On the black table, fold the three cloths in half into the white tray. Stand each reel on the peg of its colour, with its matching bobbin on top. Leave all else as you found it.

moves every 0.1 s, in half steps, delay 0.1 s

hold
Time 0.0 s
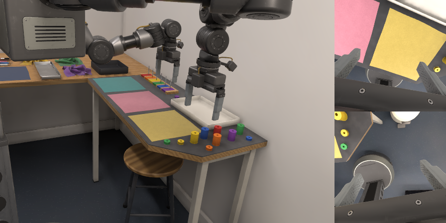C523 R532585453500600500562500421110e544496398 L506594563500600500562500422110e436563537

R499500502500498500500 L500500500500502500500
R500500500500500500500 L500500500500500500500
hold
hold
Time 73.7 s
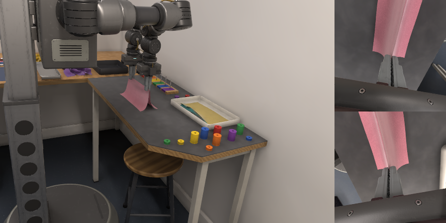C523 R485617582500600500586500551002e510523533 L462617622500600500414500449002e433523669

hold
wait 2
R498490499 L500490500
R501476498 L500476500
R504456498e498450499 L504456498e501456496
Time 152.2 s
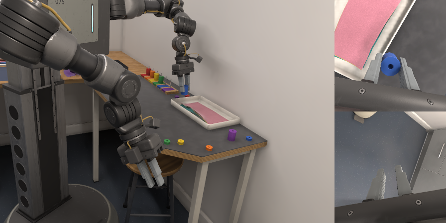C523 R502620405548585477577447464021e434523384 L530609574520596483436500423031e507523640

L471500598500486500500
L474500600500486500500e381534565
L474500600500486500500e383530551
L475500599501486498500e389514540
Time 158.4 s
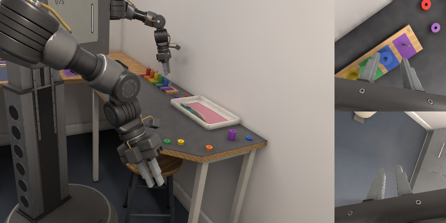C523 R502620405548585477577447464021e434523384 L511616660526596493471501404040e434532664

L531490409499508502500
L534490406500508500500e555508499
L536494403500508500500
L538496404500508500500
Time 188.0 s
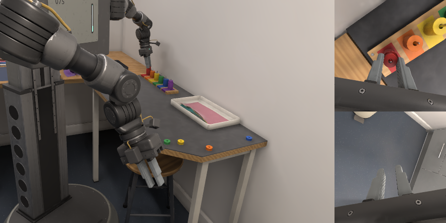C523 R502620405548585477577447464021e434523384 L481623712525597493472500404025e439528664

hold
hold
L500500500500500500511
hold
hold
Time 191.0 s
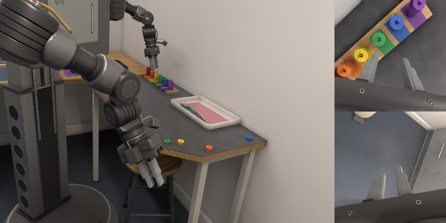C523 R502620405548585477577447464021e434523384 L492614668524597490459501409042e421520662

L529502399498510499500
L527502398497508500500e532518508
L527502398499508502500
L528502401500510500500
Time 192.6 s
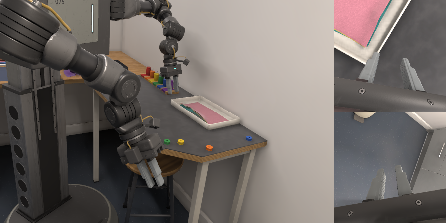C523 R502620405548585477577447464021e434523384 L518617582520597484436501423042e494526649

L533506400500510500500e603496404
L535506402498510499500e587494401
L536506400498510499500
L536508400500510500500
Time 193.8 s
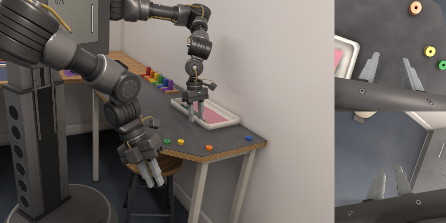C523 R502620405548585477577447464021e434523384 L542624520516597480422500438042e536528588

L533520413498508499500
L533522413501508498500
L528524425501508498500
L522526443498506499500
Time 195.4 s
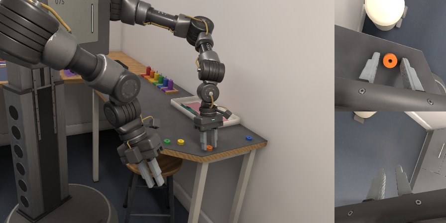C523 R502620405548585477577447464021e434523384 L553638492515596478417500444034e536539559

hold
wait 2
L500500500500502500490
hold
L499498502500500500500
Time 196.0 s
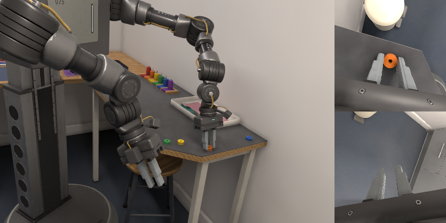C523 R502620405548585477577447464021e434523384 L553638492515597478416500445025e536539559

hold
L500500500
hold
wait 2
L500490500
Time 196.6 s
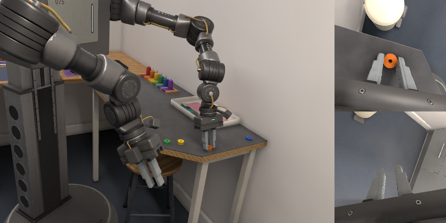C523 R502620405548585477577447464021e434523384 L553638492515597478417500445025e536539560

L500480500
L500466500
L499454504
L491450524500496500500
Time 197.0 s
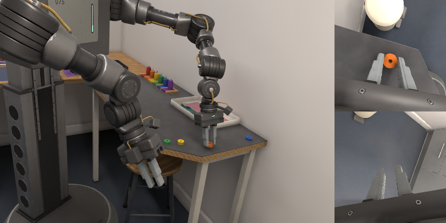C523 R502620405548585477577447464021e434523384 L553633492515596478416500445025e537536560

L480454549502494501500
L472460575502494501500e504470573
L467464590500492500500e501468587
L464472597500490500500
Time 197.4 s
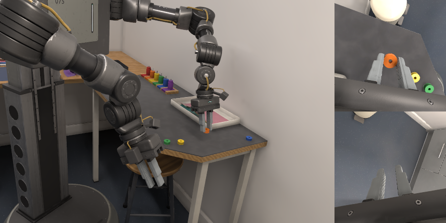C523 R502619405548585477577447464021e434523384 L548623504516597479419501442025e538530571

L462478599500490500500
L465480596502490501500
L464484597502490501500
L462488599502490501500
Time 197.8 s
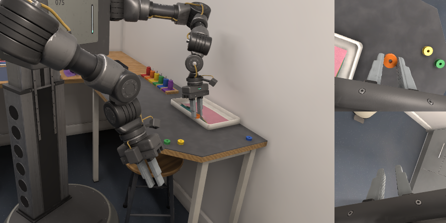C523 R502620405548585477577447464021e434523384 L540619525518596480424501436025e535526591

L464488600499490502500e465488598
L465488598499490502500
L464488600500490500500
L465490598502490501500
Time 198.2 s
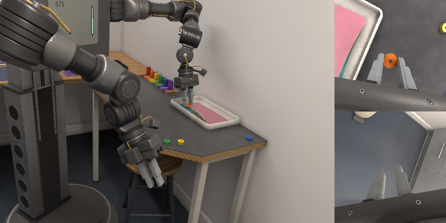C523 R502620405548585477577447464021e434524384 L532616546519596481429500430025e527524613

L465494598502490501500
L466494601500490500500e417500603
L466494601500490500500
L466494601500490500500
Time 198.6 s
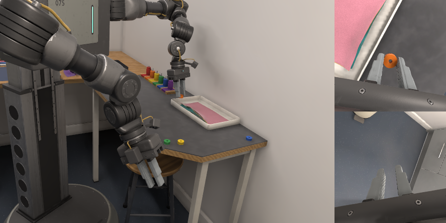C523 R503619405548585477577447464021e434523384 L524614568520596483434500425025e512525634

L466496601502490501500
L468496601500490500500
L470498602501490498500
L470498602501490498500
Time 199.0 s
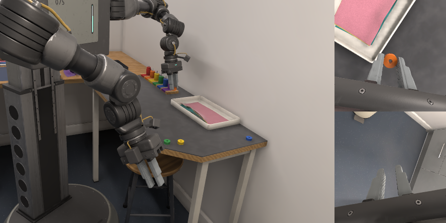C523 R502620405548585477577447464021e434523384 L517613590521596484440500420025e487527654

L470500602500490500500
L470500602500490500500
L471498601502490501500
L471498604502490501500e390504510
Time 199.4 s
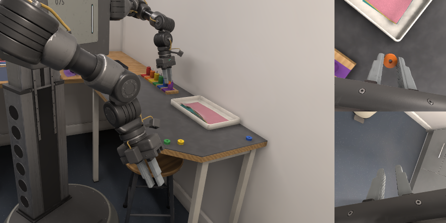C523 R502620405548585477577447464021e434523384 L510613612522596485446500416025e457529663

L474500603501490498500
L473500605501490498500
L472500606500490500500
L474500603500490500500
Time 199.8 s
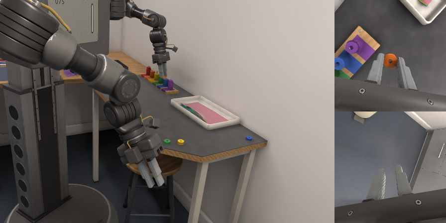C523 R502620405548585477577447464021e434523384 L504613634523596487452500412025e436528664

L473500605502490501500e451496493
L474498603503490500500e463494495
L477500600501490498500e473488495
L477500597500490500500e481488495
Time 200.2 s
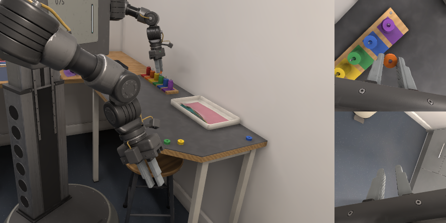C523 R502620405548585477577447464021e434523384 L498613656524596489458500409025e424527662

L478500593500490500500e492492501
L479500589502492501500e500494500
L481498583503492500500
L482500578501492498500
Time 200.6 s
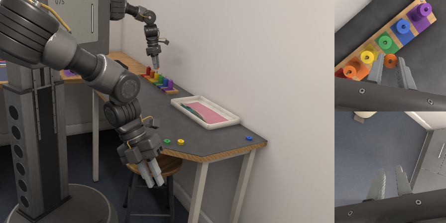C523 R502619405548585477577447464021e434523384 L493613676524596490464500407025e422525662

L481502573500492500500
L484502567502494501500
L487502562502494501500
L489500551500494500500
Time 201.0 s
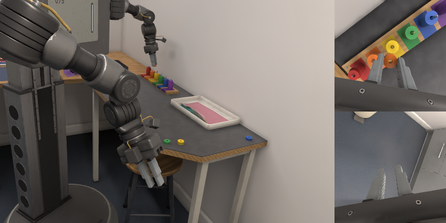C523 R502620405548585477577447464021e434523384 L489613691525596492469500405025e425523663

L491500539
L494500526
L496500515503498500500
L498500506
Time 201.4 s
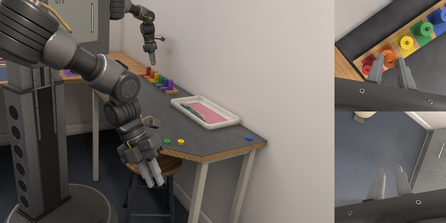C523 R502620405548585477577447464021e434523384 L488613699525596492471500404025e429523663

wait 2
L500500500
hold
L500506500
L500514500
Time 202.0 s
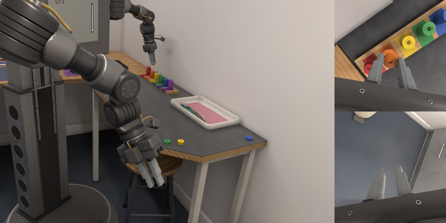C523 R502620405548585477577447464021e434523384 L488613700526596493472501404025e429523663

L502522501
L502524501
L502522501
L500516500
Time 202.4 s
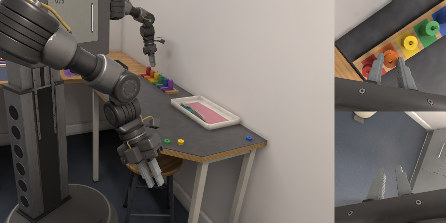C523 R502620405548585477577447464021e434523384 L488618700525596493472501404025e430526663

L500516500
L500516500
L500516500
L497514500
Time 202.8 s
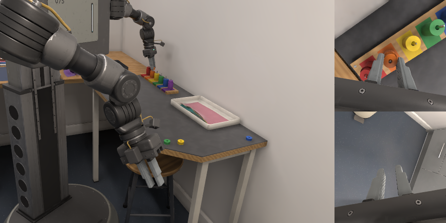C523 R502620405548585477577447464021e434523384 L488621700526596493472501404025e431528663

L500510500
L500506500
hold
hold
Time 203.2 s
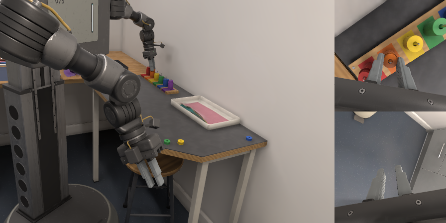C523 R502620405548585477577447464021e434523384 L488624700526596493472501404025e431530663

hold
L500500500500500500511
hold
hold
hold
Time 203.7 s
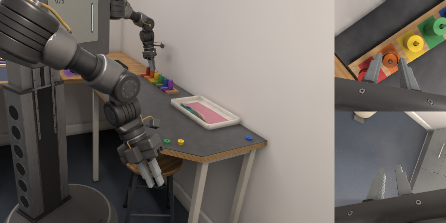C523 R502620405548585477577447464021e434523384 L488624700526596493472501404036e431530663

L500496500
L498488499
L498478499
L500466500
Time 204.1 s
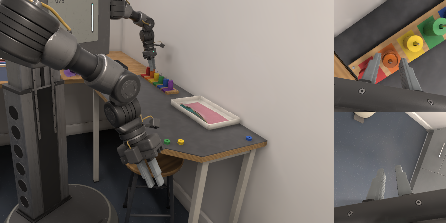C523 R502620405548585477577447464021e434523384 L488623700525596493472501404036e431529663

L500462500
L500468500
L500480500
hold
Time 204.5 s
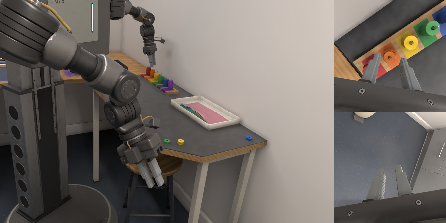C523 R502620405548585477577447464021e434523384 L488616700525596494472501404036e430524663

L500498500
hold
hold
L507498488500502500500
L520498473500504500506
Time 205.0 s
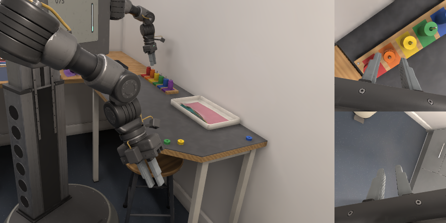C523 R502620405548585477577447464021e434523384 L488615700526596493472501404036e430524663

L535498448500508500500
L547498427500510500500
L554496415499512502500
L555496411500514500500
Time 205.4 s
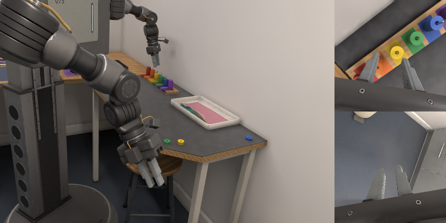C523 R502620405548585477577447464021e434523384 L495614690525596492467501406042e430524663

L554498410498514499500e519514502
L551498410498514499500
L550498409500514500500
L548500407500514500500
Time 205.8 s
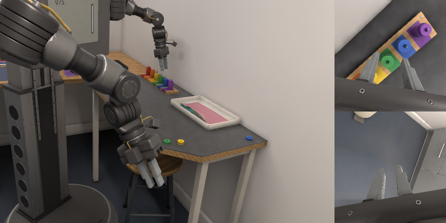C523 R502620405548585477577447464021e434523384 L507614671524596489457501409042e434526664

L547502406499514502500
L545502405499514502500e552512499
L542502402498514499500e551514498
L538502401498514499500e555510496
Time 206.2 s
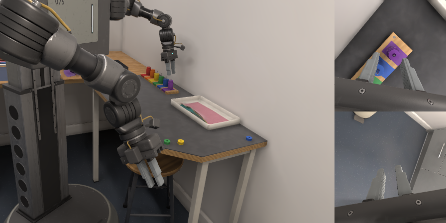C523 R502620405548585477577447464021e434523384 L517614650522597487448501414042e444527664

L532504399500514500500e562508494
L530504401500514500500e567506491
L530504401500514500500e573502487
L529504399499514502500e578498484
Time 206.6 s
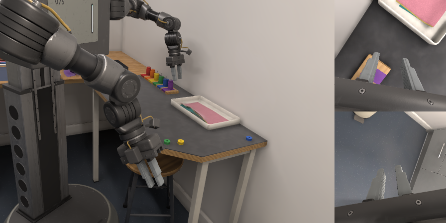C523 R502620405548585477577447464021e434523384 L525615629521597485440501420042e457529663

L524504398499514502500e583498478
L524504395500514500500
L520504394498516499500
L514506395500516500500
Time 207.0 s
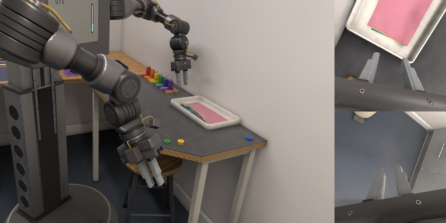C523 R502619405548585477577447464021e434523384 L531616607519597483432501427042e476529658

L511506395500514500500
L509506395500514500500
L506506396499514502500
L506506396497514500500
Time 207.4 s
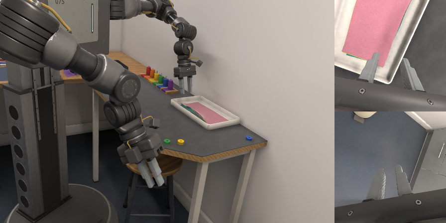C523 R502620405548585477577447464021e434523384 L534618585517597481424501435042e496526648

L501508395498514499500
L497508394500514500500e585492412
L495508392500514500500
L494508394500514500500
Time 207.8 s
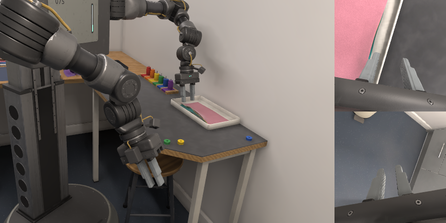C523 R502620405548585477577447464021e434523384 L534619562515597479418500443042e515525631

L489512395500514500500
L487510396500514500500
L486512400500514500500
L487514403498514499500e536506400
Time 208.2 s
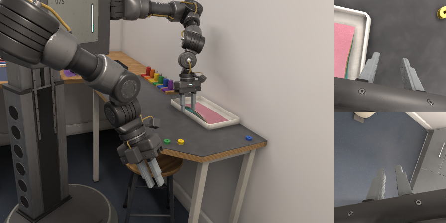C523 R502620405548585477577447464021e434523384 L533622539513597478412501452042e529526609

L483516408500512500500
L481518407500512500500
L477522406499512502500
L476524410499512502500
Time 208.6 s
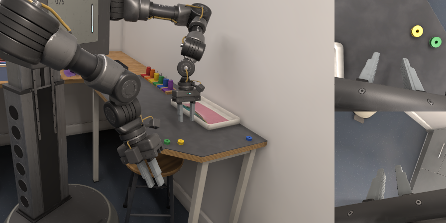C523 R502620405548585477577447464021e434523384 L530625518511597477408501460042e536528587

L480526421498510499500e502522413
L483528439498508499500e498520431
L489528463
L494528485
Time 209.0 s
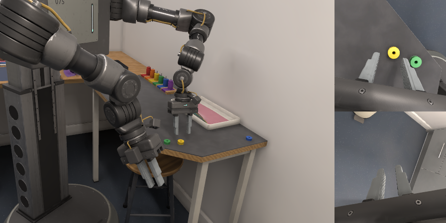C523 R502620405548585477577447464021e434523384 L526631501509597476405500467042e537533569

L500526497
L502524501
L500518500
L500510500
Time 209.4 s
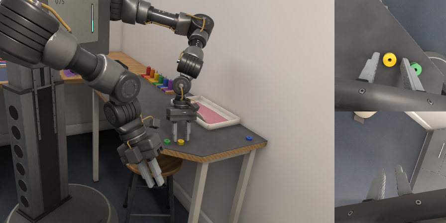C523 R502620405548585477577447464021e434523384 L525637499508597475405500468042e537537566

hold
hold
L499500502500500500477
hold
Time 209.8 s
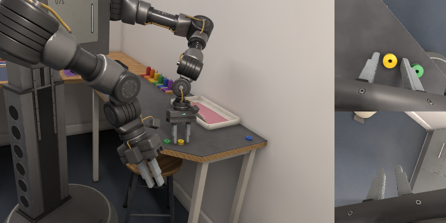C523 R502620405548585477577447464021e434523384 L525638499508597475405500468042e537538566

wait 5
L500500500500500500490
hold
hold
hold
hold
L500490500
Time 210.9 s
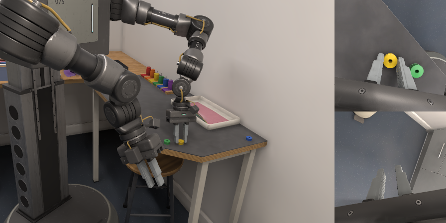C523 R502620405548585477577447464021e434523384 L525639499508597475405500468025e537539566

L500480500
L500466500
L500454503
L507452526500498500500
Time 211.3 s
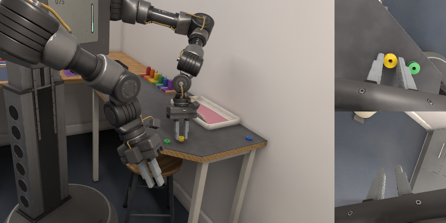C523 R502620405548585477577447464021e434523384 L525633499509596475405500468025e537536567

L514456553500494500500e502460551
L522462578500490500500
L526466594502486501500
L525472601502486501500
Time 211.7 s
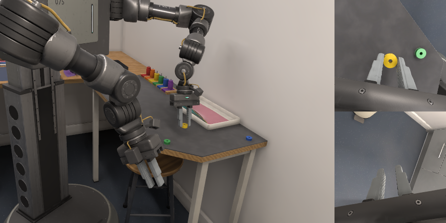C523 R502620405548585477577447464021e434523384 L528624512510596476407500463025e537528578

L522476602500486500500
L518480603500486500500
L518482603500486500500e463482607
L517484605500484500500
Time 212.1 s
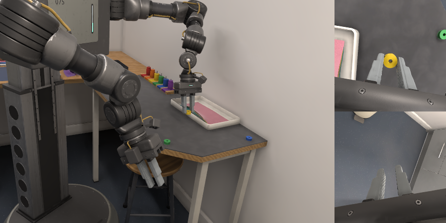C523 R502620405548585477577447464021e434523384 L533619534512596477412500453025e532525602

L513486604500484500500
L509488609503486500500
L506490606503486500500
L503492606500484500500
